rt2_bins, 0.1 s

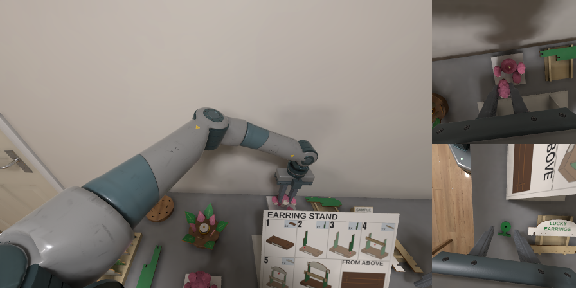R 512 -522 63, 0 0 -100, 97 25 0, 55. L 653 -69 131, 1 0 -100, 37 -93 0, 29. Base. Camera 137 30 751, 74 32 -60, 39 -92 0

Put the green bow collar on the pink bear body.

0 128 128 127 128 129 128 145 128 128 128 128 128 128 255 128 128 128
